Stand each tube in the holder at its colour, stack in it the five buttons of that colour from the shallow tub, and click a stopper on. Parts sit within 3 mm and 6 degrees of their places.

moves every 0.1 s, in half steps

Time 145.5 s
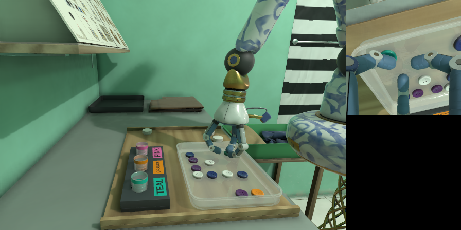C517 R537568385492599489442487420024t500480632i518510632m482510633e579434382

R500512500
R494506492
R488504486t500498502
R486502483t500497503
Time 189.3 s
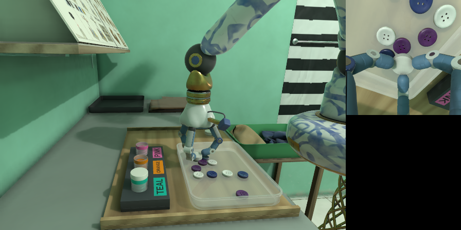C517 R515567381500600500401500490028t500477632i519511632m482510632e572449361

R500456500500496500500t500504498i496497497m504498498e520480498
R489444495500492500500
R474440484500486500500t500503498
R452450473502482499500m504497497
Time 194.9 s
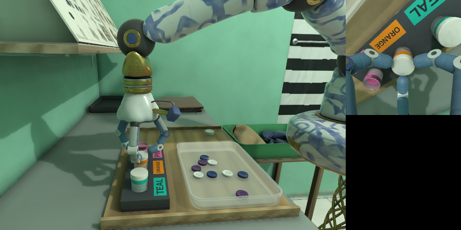C517 R481558361500600500411500455033t500475632i521512632m479511632e558469362

R500500500t500497501
hold
R501498502
R506482508
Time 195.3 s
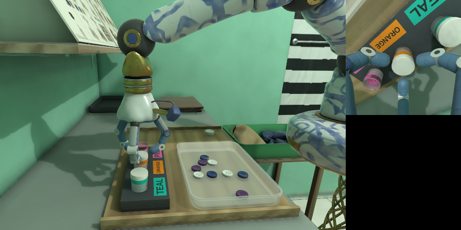C517 R481557361500600500411500455042t500471633i525514633m475514633e558469362

R515468521
R536474548e526452502
R557492575
R568500589
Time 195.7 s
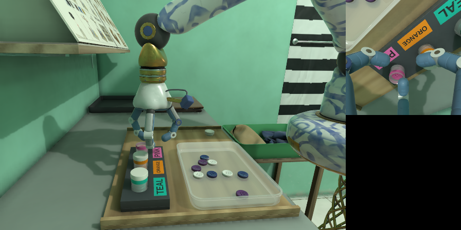C517 R488554370500600500411500455042t500471633i525514633m475514633e563460363

R570502593
R570504593
R570504593e523456530
R570502593e520462532
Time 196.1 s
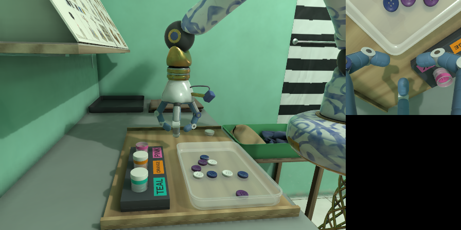C517 R504554392499600500411499455042t500471633i525514633m475514633e569448369

R569502591e518464536
R570502593e514468541
R568502594e514472544
R568502594e513474547
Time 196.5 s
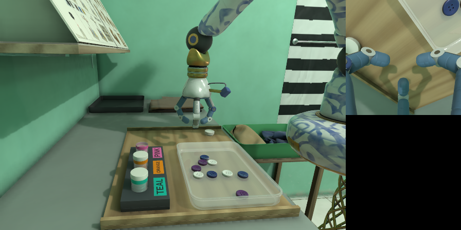C517 R519555411500600500411500455042t500471633i525514633m475514633e572441378

R569504591e511478546
R565510586e506484547
R560518578e498492546
R538530551e486506532
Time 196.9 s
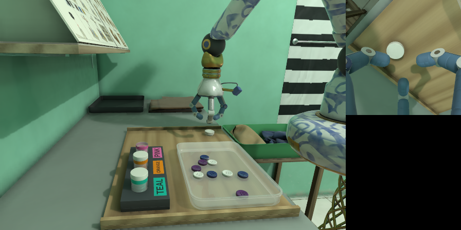C517 R532558428500600500411500455042t500471633i525514633m475514633e574437388

R517536525e478514518
R505528507500498500500e483514507
Re494506502
hold
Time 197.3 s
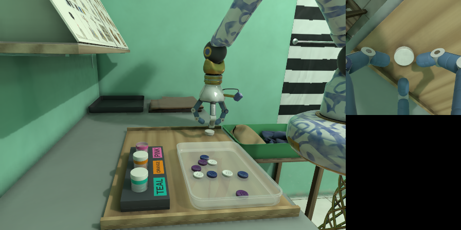C517 R533562430500600500411500455042t500471633i525514633m475514633e571439391

hold
hold
hold
R502514499
R500528497
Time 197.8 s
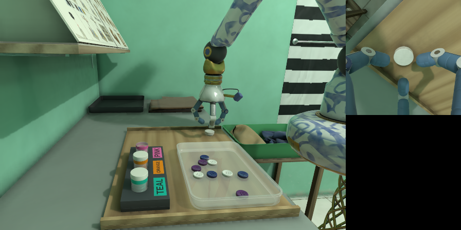C517 R533563430500600500411500455042t500471633i525514633m475514633e570439391

R499534498
R500528500
R500518500
hold
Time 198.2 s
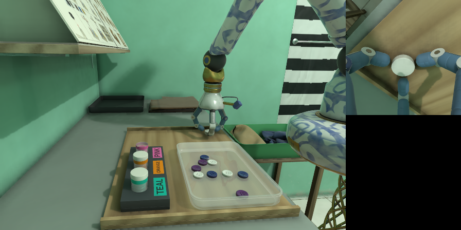C517 R533569430500600500411500455042t500471633i525514633m475514633e567442392

hold
hold
Rt500506500i496497500m504497500
hold
Rt500506500i495497500m504497500
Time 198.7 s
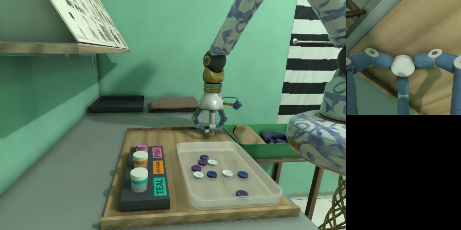C517 R533569430500600500411500455033t500476633i522512633m478512633e567442393

Rt500504500i495498500m505498500
Ri495498500m505498500
Rt500499499i498499499m502499499
Rt500501497i495497496m505497496
Rt500504496i492495494m508495494
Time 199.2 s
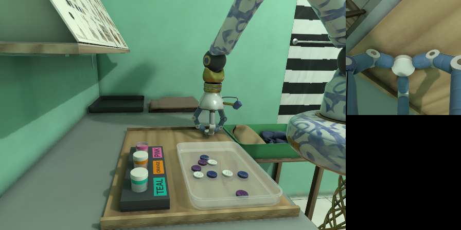C517 R533569430500600500411500455030t500476633i520511633m480511633e567442393

R500488500t500506496i491495494m509495494
R500468500t500505498i492496496m508496496
R497446495
R486434488
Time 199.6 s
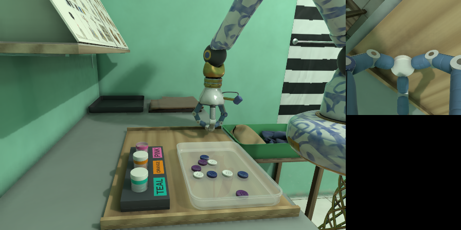C517 R533565430500600500411500455028t500477632i519510632m481510632e570439391

R469438470
R448452451
R432472438
R423486429502500499500e479528453
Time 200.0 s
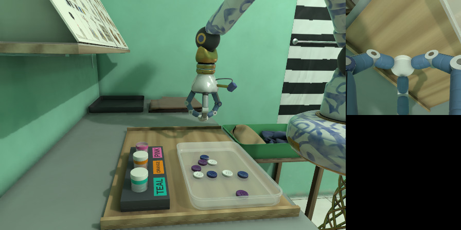C517 R523553420500600500411500455028t500477632i519510632m481510632e574438385

R421494426e474536452
R420496424
R420498424
R420498424
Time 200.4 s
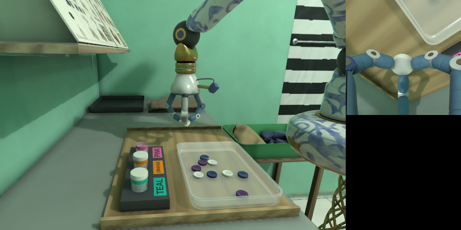C517 R506552405501600501411501455028t500477632i518510632m481511632e568445376

R420496424
R419496427i494496496m506495495
R422496428
R422496428
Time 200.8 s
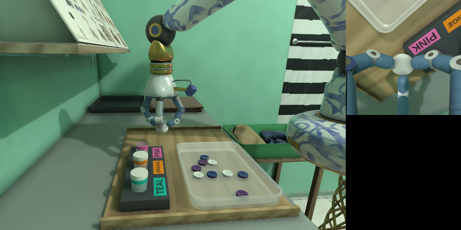C517 R490551389501600501411501455028t500477632i518510632m481510632e562455371

R435504438
R456516462
R478518483e485530493
R491510494
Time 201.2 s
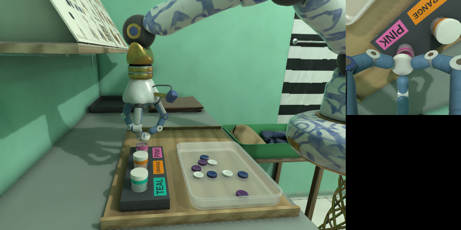C517 R480553380501600501411501455028t500477632i518510632m481510631e556465370

Ri494495496m506495496
hold
hold
hold
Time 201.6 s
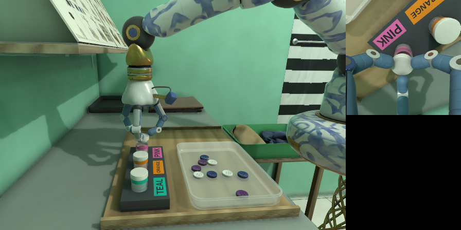C517 R480554380500600500411500455028t500476633i518510632m481510631e556466369

R499510498t500508495i492493494m509493494
R497520500t500515490i483489487m517488487
R497524500t500521485i476485478m524485478
R500522500t500522484m524484478
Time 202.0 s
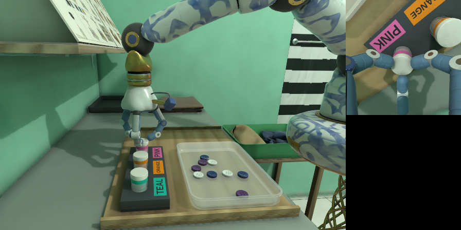C517 R479557380500600500411500455028t500476633i518509631m481510631e555468369

R500518500
R500524500
R500530500t500521485i476484478
R500536500t500521486i474486477m526486477
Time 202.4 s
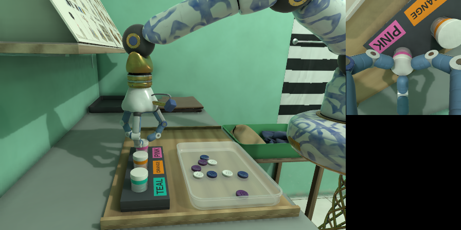C517 R479558380499600500411500455028t500476631i518510631m481510631e555468369

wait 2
R500534500
hold
R500532500
R500522500
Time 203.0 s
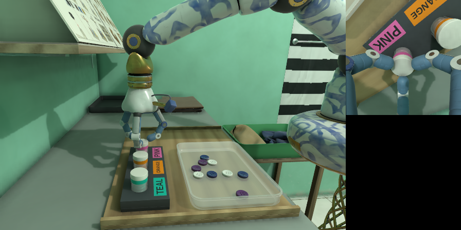C517 R479558380499600500411500455028t500477630i518511630m481511630e555468369

R500510500
R500498500
R500490500
R500490500
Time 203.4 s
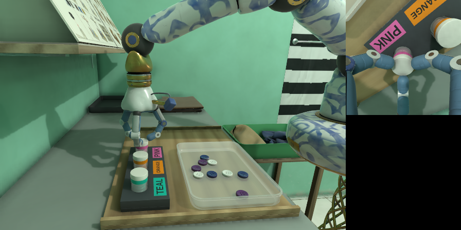C517 R479557380500600500411500455028t500477632i518510631m481511631e555468370

R500492500
R500496500
hold
hold
hold
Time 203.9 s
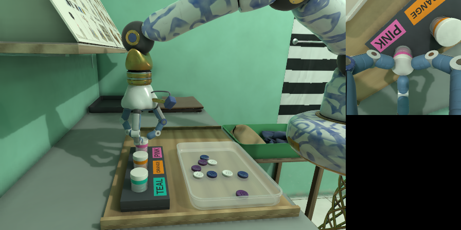C517 R479556380500600500411500455028t500477632i518510631m481511631e555467370

R500506500t500517488i477487481m523487482
R500512500t500514491i481489486m519489487
R500510500t500511493i485491489m516491490
Rt500510494i487492491m514492491
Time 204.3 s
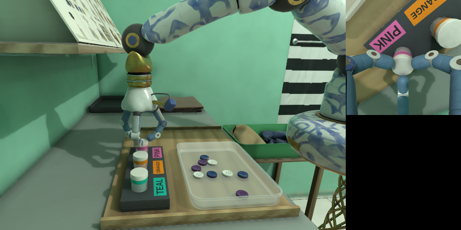C517 R479558380500600500411500455028t500477632i518510631m481511631e555467370

Rt500508495i488493492m512493492
Ri489494493m511494493
Rt500506497i492496495m508496495
Rt500502499i497498499m503498499
Rt500499500i501500500m499500500
Ri501501500m499501500
Rt500498500i502501500m498501500
Rt500497500i503502500m497502500
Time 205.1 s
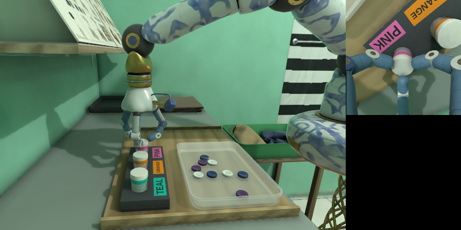C517 R479558379500600500411500455029t500476632i518510631m481511631e555468370

Rt500495500i506503500m495503500
Ri505503501m496503501
Rt500497501
Rt500499501
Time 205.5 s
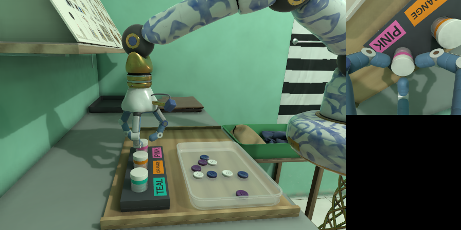C517 R479558380500600500411500455040t500471632i524514632m476514632e555468370

R500496500
R500480500
R500464500i501501500
R500470500
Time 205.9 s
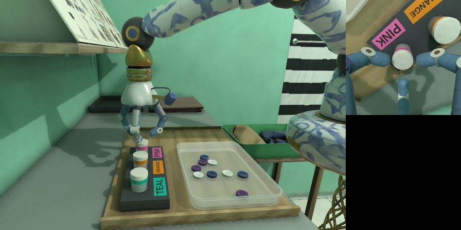C517 R479553379500600500411500455041t500471633i525514632m476514632e556466370

hold
R500498500
hold
R500496500t500498500i502501500m497502500
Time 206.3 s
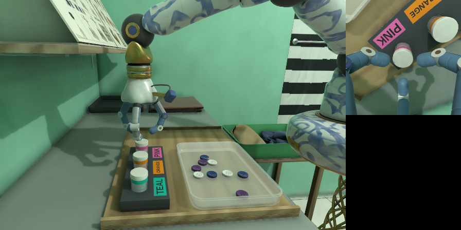C517 R479553379500600500411500455042t500471633i525515632m476514632e556465370

R501476502t500494504i507504506m492504506
R506454501t500490510i511507513m488507513
R518436502t500485513i515508513m485509513
R534430503t500483510i515509509m484509509e536450492
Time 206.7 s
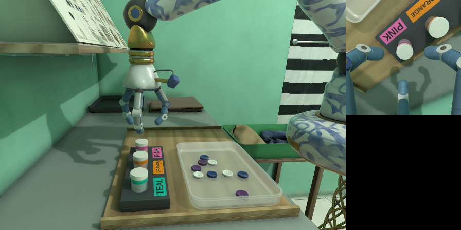C517 R482543380500600500411500455071t500458644i539522645m461522645e559460370

R556438507t500480505i515509503m485509503e550438487
R572448508t500480501i516509501m484509501e560432487
R580456510t500480500i516509500m484509500
R583460510t500481499i517509500m484510500
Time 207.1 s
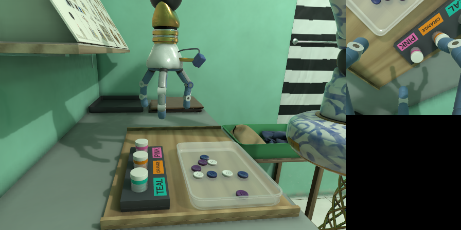C517 R496532382499600500411499454116t500434647i557533647m443533647e571446368

R583460510t500482500i516509500m484509500
R580462510
R570468509
R552476508i502501500
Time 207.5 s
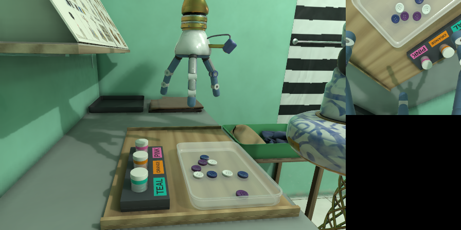C517 R512525384499600500411499454142t500418647i571541647m429541647e586434371

R528486505
R510496500
hold
hold
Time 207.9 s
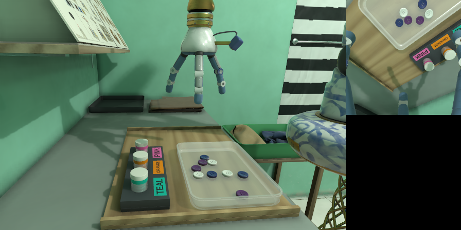C517 R514524384500600500411500454142t500418647i571541647m429541647e589431372

hold
hold
hold
hold
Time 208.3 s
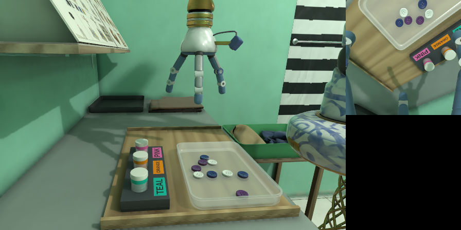C517 R514524384500600500411500454142t500418647i571541647m429541647e589432372

hold
hold
hold
hold
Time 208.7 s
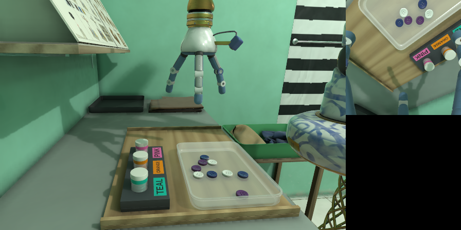C517 R514524384500600500411500454142t500418647i571541647m429541647e589432372

done
